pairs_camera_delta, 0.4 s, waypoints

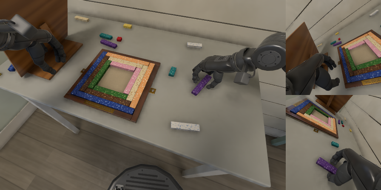R 232 -48 525, 2 54 84, -73 -57 39, 36, tips 15 22 124, 24 72 126, 7 72 126, -10 40 66, -21 39 60. L -260 -92 406, 2 54 84, -10 84 -54, 34, tips 15 -22 124, 24 -71 125, 7 -71 126, -10 -40 66, -21 -39 59. Base. Head 6 47. Camera 1240, -2 -54 -84

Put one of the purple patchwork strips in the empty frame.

R: position x=-1 y=+1 z=+2 rotation rx=+0.4 ry=-0.2 rz=-0.4 grip=-19 thumb thumb_x=+1 thumb_y=+9 thumb_z=-1 index index_x=+0 index_y=-10 index_z=-1 middle middle_x=+0 middle_y=-10 middle_z=-1 ring ring_x=+0 ring_y=+0 ring_z=-1 little little_x=+0 little_y=+1 little_z=-2 | L: grip=+1 thumb thumb_x=+0 thumb_y=+0 thumb_z=+0 index index_x=+0 index_y=-1 index_z=+0 ring ring_x=+0 ring_y=+0 ring_z=+0 little little_x=+0 little_y=+0 little_z=+0 | base forward=+0 left=+0 turn_left=+0.0
